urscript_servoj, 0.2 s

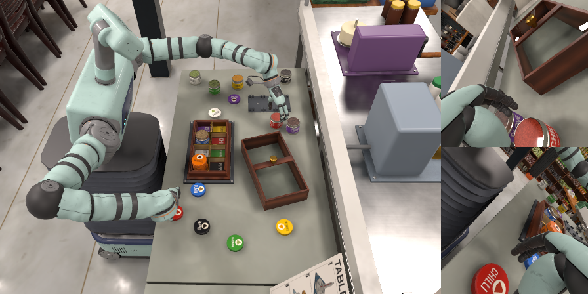R joints 68 123 -77 130 160 -57 -74, 333 -345 845, 0 0 -100, 9 100 0, 73, tips 13 -3 104, 20 82 106, 5 82 105. L joints 93 38 -58 59 110 -72 2, 697 63 874, 0 0 -100, -57 82 0, 67, tips 13 1 104, 20 -79 105, 6 -79 105. Torso joints 136. Base. Camera 565 -943 1873, -6 64 -77, 100 4 -5
servoj([1.1885, 2.1548, -1.3385, 2.2636, 2.7866, -0.9946, -1.2964]) # right
rq_move(25) # right
set_thumb([0.013, -0.003, 0.104]) # right
set_index([0.020, 0.082, 0.106]) # right
set_middle([0.005, 0.082, 0.105]) # right
servoj([1.6281, 0.6676, -1.0191, 1.0353, 1.9156, -1.2561, 0.0287]) # left
rq_move(43) # left
set_thumb([0.013, 0.001, 0.104]) # left
set_index([0.020, -0.079, 0.105]) # left
set_middle([0.006, -0.079, 0.105]) # left
set_torso([0.136])
set_base([0.000, 0.000, 0.0000])

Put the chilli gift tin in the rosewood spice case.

rq_move(24) # right
set_thumb([0.013, -0.004, 0.104]) # right
servoj([1.6037, 0.6528, -1.0172, 1.0161, 1.8984, -1.2317, -0.0007]) # left
rq_move(79) # left
set_thumb([0.013, -0.005, 0.104]) # left
set_index([0.020, -0.073, 0.105]) # left
set_middle([0.006, -0.074, 0.105]) # left
